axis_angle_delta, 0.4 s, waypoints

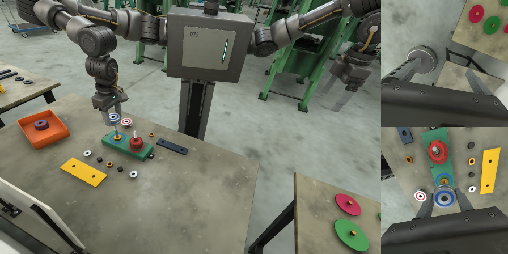R 389 -358 141, 0 0 -100, 93 -37 0, 51. L 440 389 338, 0 0 -100, 96 -28 0, 110. Base. Camera 956 -103 612, -76 7 -65, 0 100 10

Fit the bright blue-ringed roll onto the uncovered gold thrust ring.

right position: -0.1 0.1 -3.3; gripper: 4.1
left position: 0.0 0.0 0.0
base: 0.0 0.0 0.0
